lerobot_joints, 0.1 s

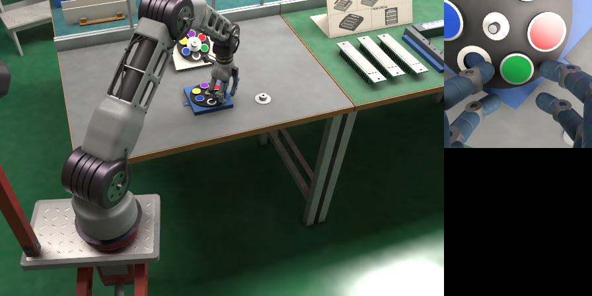R joints 33 47 85 0 49 5, 838 -351 39, 0 0 -100, 79 -62 0, 43, tips 18 -30 146, 18 29 147, -18 26 146, -18 -27 146. Torso joints 366. Base. Camera -435 -231 1084, 69 -6 -72, -8 -100 1
{"j1.pos": 32.9, "j2.pos": 46.5, "j3.pos": 84.8, "j4.pos": -0.4, "j5.pos": 48.7, "j6.pos": 5.5, "grip.pos": 34, "thumb_x.pos": 18.4, "thumb_y.pos": -29.7, "thumb_z.pos": 146.4, "index_x.pos": 18.4, "index_y.pos": 29.0, "index_z.pos": 146.5, "middle_x.pos": -18.4, "middle_y.pos": 26.2, "middle_z.pos": 145.9, "ring_x.pos": -18.4, "ring_y.pos": -26.5, "ring_z.pos": 146.0, "t1.pos": 365.6, "forward.pos": 0.0, "left.pos": 0.0, "turn_left.pos": 0.0}

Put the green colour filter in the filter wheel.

{"j1.pos": 32.9, "j2.pos": 46.1, "j3.pos": 84.8, "j4.pos": -0.4, "j5.pos": 49.1, "j6.pos": 5.0, "grip.pos": 37, "thumb_x.pos": 18.4, "thumb_y.pos": -29.8, "thumb_z.pos": 147.0, "index_x.pos": 18.4, "index_y.pos": 33.1, "index_z.pos": 146.5, "middle_x.pos": -18.4, "middle_y.pos": 28.9, "middle_z.pos": 146.6, "ring_x.pos": -18.4, "ring_y.pos": -29.5, "ring_z.pos": 146.7, "t1.pos": 365.6, "forward.pos": -0.2, "left.pos": 0.0, "turn_left.pos": 0.0}
